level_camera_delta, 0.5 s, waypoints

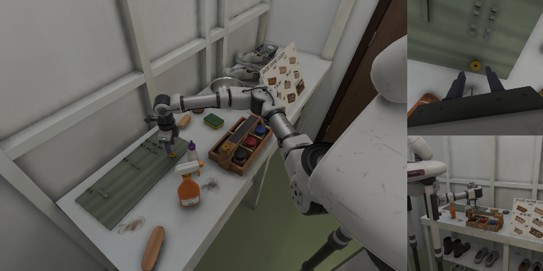R -162 719 662, 0 100 0, 13 0 99, 46. Base. Camera 795, -2 70 71, 100 3 0

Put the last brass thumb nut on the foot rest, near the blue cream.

R502550500501498501500 B500500500
